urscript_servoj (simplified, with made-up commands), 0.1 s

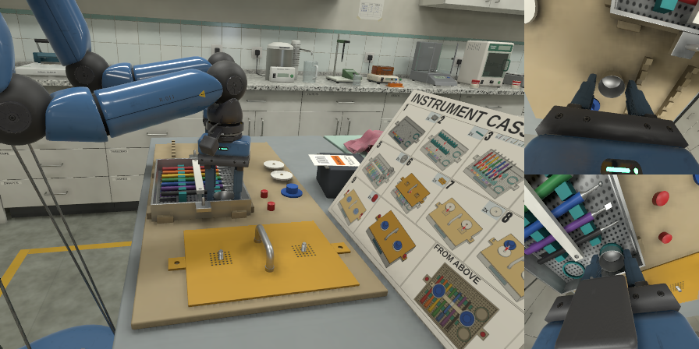R joints -17 11 92 -1 -102 -58, 483 -96 44, 0 -1 -100, 97 -26 0, 42. L joints 0 12 88 0 -101 90, 514 216 40, 0 0 -100, -100 0 0, 54. Torso joints 782. Base. Camera 395 -731 355, 23 90 -38, 97 -23 6
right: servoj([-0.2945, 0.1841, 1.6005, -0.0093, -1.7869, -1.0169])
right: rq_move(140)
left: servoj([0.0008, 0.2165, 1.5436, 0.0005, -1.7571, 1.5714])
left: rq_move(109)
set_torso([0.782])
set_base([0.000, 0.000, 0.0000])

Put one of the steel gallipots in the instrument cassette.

right: servoj([-0.2942, 0.1851, 1.5980, -0.0092, -1.7857, -1.0172])
right: rq_move(100)
left: servoj([0.0012, 0.2150, 1.5458, 0.0005, -1.7582, 1.5710])
left: rq_move(218)
set_base([0.000, 0.000, -0.0001])
